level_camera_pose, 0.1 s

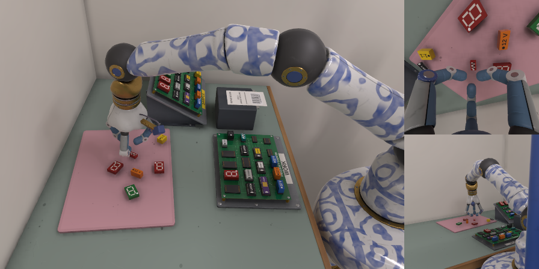R -153 553 625, -7 99 13, -88 0 -48, 21, tips 0 -18 132, 16 9 132, -16 9 132. Base. Camera 594, 4 63 78, 100 -6 0
R462638406493599513412500452021t500500500i500500500m500500500 B500500500

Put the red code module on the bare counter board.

R461639407499600503408500461021m500499500
